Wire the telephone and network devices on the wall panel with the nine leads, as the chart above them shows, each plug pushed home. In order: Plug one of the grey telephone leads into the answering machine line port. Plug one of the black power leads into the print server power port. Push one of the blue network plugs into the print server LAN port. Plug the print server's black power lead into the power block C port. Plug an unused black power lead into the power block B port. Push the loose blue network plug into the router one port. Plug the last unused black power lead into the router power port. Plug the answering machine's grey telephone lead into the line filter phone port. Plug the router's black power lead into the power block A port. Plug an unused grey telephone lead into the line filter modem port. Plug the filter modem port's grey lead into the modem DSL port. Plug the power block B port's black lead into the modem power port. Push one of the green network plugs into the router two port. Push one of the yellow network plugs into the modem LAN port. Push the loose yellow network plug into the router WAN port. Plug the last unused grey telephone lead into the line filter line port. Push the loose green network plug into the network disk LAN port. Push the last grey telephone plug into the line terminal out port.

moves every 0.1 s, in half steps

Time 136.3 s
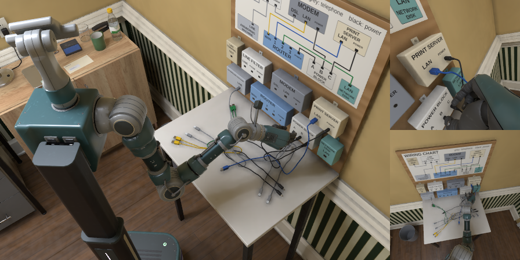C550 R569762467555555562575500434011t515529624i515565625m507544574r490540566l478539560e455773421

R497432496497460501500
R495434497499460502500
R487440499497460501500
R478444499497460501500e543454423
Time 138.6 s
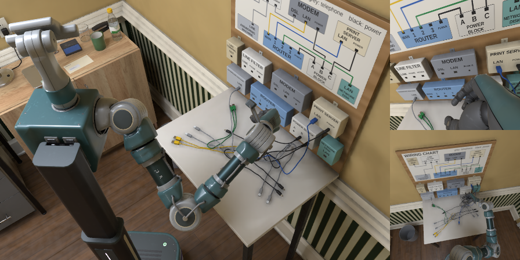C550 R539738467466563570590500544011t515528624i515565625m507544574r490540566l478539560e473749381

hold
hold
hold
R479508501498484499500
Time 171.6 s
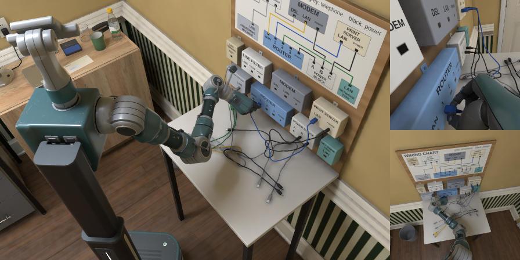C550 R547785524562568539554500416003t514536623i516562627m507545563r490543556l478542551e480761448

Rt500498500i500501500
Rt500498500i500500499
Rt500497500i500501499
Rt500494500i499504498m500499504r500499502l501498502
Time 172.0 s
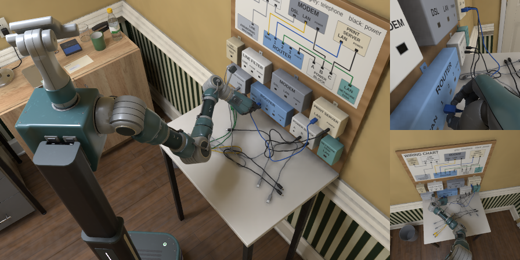C550 R546785524561568539554500416006t514533623i516564626m507545563r490543556l478542551e480761448

Rt501495501r500498506l500499503
R497498496t501496501m500499508l501498505
Ri500500501m500500505l500499503
R491492491i500499500m500500504r500500502
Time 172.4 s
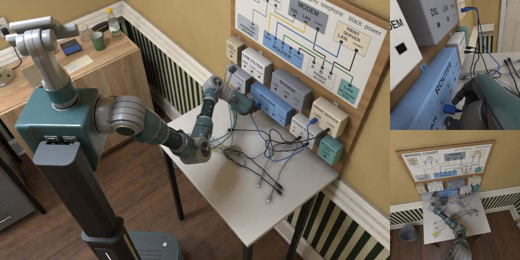C550 R546785524561568539554500416012t515528624i515567626m507544570r490540562l478540556e480761448

R476482484i500498500m500500502r500500502l500500502
R459474470500502500500m500500502
R447468453499508502500m499500502r500500502e477518474
R443468433499516502500m499500502r500500502l500500502e448532480
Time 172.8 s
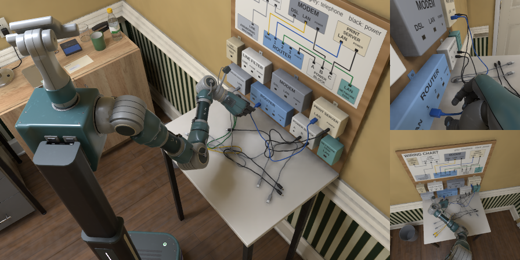C550 R538779516562569537551501414012t515528624i515566625m506543572r490540564l478540557e477764443

R442474417498526504500m500500502e419542488
R445482406498534504500t500504500i500495500m500500502l501499502e404542497
R449486403496538503500r500500501e401534504
R455488404496540505500t500504500e416524505
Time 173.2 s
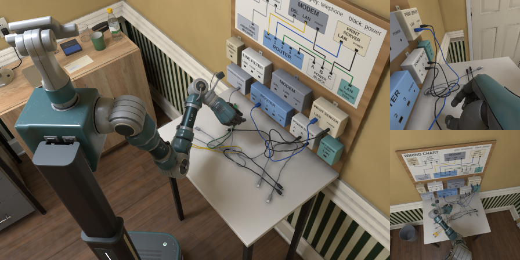C550 R527776497567571521530501405006t515531624i515562625m506543574r490540566l479539560e459772441

R458492405497540505500t500504500i501495500e434516504
R464492408497540505500t500504500i501495500e432512512
R469494410498542504500t500504500i501495500e425508527
R477492414498542504500t500504500i500495500e435502536
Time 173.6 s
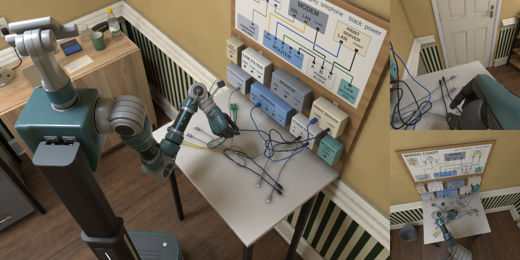C550 R521774477567574502502501400000t515536624i516557626m506543574r490540566l479539560e444775443

R487494414497542505500t500504500i500495500e452496537
R504494416499540506500t500504500i500495500e477492540
R520494419500540504500t500504500e500490542
R541494427500540504500t500504500e522484557
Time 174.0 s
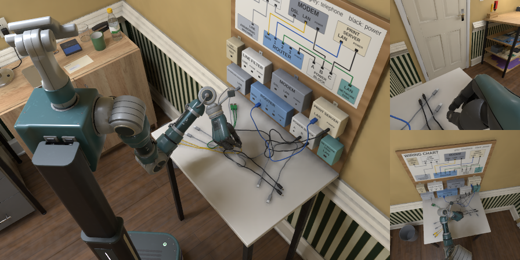C550 R522773462563576486477500403000t515539624i516553626m506543574r490540566l479539560e438774451

R559496440500542504500t500503499i501495498e542472580
R573498453502540505500t501514495i503484494m500500498r500500498l500500498e560458597
R583502464502540505500t502518493i504480492m500500497r500500497l501500497e578444601
R590512469502540505500t501509497i501490497m500500497e593432593
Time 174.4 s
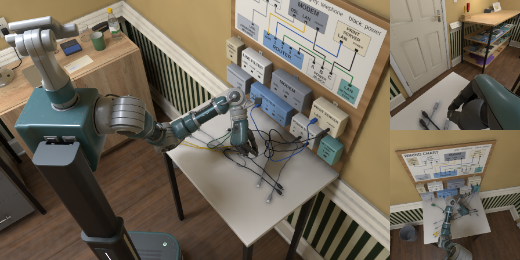C550 R539773450552579467447500415000t514541624i517550625m506543572r490540564l479539558e449766469

R591528470503540504500t501504499i500496499m500500497r500500497l501501497e606422576
R576552474503538504500t500502499i501500500m500500497r500500497l500500498e599422558
R549580485504534502500m500500498r500501498l500501499e584438528
R525594494504528502500m500500501r500500501l500500501e568464497
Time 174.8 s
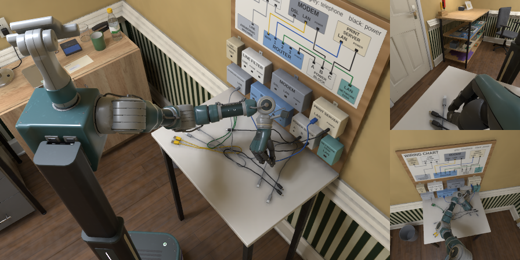C550 R553787445539581456426499432000t514539625i518550625m506543569r490541561l479540555e468751481

R512590493504524502500t501504499l500500502e559482477
R510574487502516501500i500499500e549490470
R511554481503508499500
R508532484t500506498i500497499
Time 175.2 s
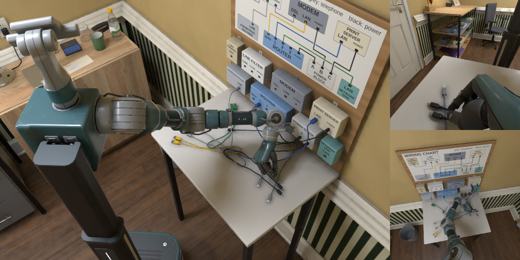C550 R555801442534582454420499440000t515540624i518551626m506544571r490540563l479539557e478749476

Rm500500499r500501499l500500499
Rm500500498r500501498l500501498
hold
Rt501504499m500500498
Rt501502499i500498499m500500499
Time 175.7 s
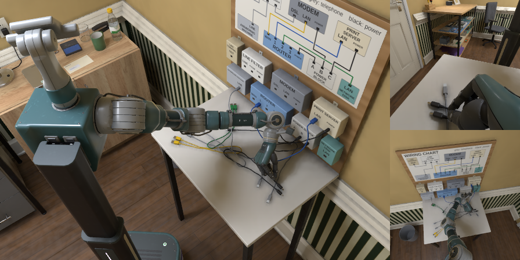C550 R556802442534582454420500440000t514540624i517551626m506544569r490541561l478540555e478749475

R499498497t500496499i499505500m500500502r500500502l500500501
Rt500490500i498512501m500500505r500499503l501498503
Rt500488500i498514500m500500505r500499505
Rm500500502r500499503l501499503
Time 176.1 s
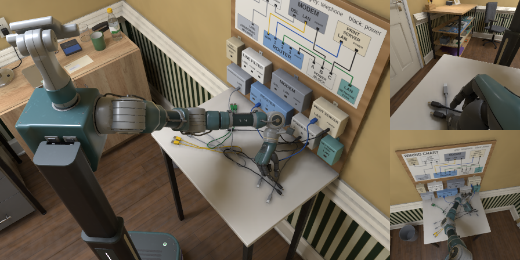C550 R556802442534582454420500440001t514535624i516558626m506543572r490540563l479539557e479749475

Rm500500501r500500502
Rt501499500m500500501
hold
R503500493
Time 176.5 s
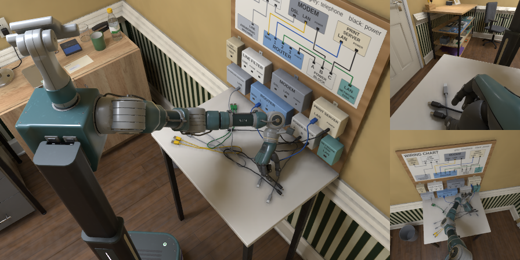C550 R556802442534582454420500440012t515528624i515566626m506544574r490540566l479539559e479749475

R517502484
R525510479
R523520480500498500500t500501500
R513526486
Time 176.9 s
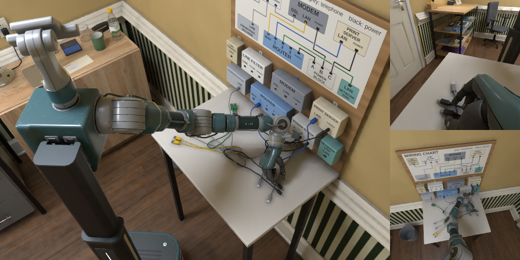C550 R561804439534582454420500440011t515528624i515566626m506544574r490540566l479539559e484748471

R503524493
R497520496
R496514498
R496510498
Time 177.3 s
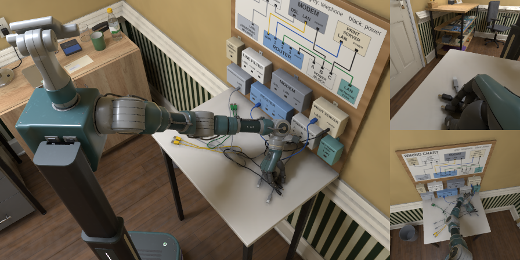C550 R561809438535582454421499439011t515529624i515566625m506544574r490540566l479539559e486748468

R496508498
R496506498i500499500
Rt500508498i501491497m500500498r500500498l500500499
Rt501516496i502484495m500500497r500500497l500500497
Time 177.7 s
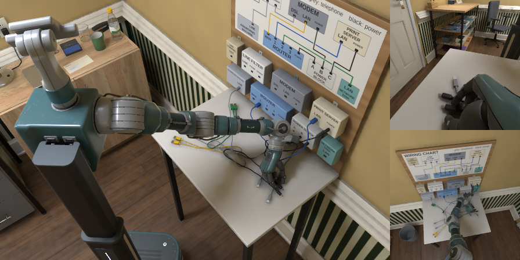C550 R561810438535582454421500439006t517532623i516561624m506544573r490540565l479539559e487747467

Rt501520494i503480493m500500497l501500497
Rt500514495m500500497r500500497
Rt499506498i501494498m500500497r500500497l501501497
Rt498501500i500498500m500500497
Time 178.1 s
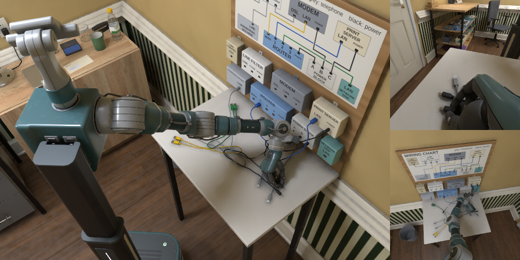C550 R562810438535582454421500439000t518536622i517557623m506544570r490540562l479539555e487747467

R496502498498500504500t497499500i499500500m500500497r500500497
R498500499495500506500t498500500m500500497r500500497l500501498
Rt499506498i501493498m500500497r500501498
R496502498498500504500t500513496i503485495
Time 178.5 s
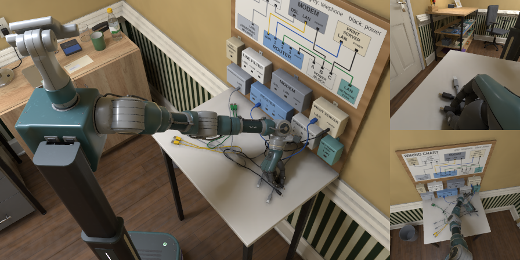C550 R562810438533581452421496439000t517536622i516559624m506544566r490540559l479541553e489746466

Ri503484494m500501498r499501498l500501499
R495504496t499514495i502484494m500501498
R494498495t499515495m500501498r500501498l500501499
R490490493
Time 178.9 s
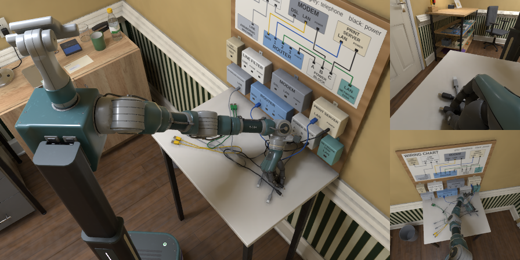C550 R561810438532582452421496439000t518536623i516557624m507545564r490541557l479542552e490746466

R484478492t499516494i503484493m500500499r500501499l500500499
R477464493t499511497i502488496r500501499
R466452502500498500500t499505499i501494498m500500499l500500499
R457444511500494500500
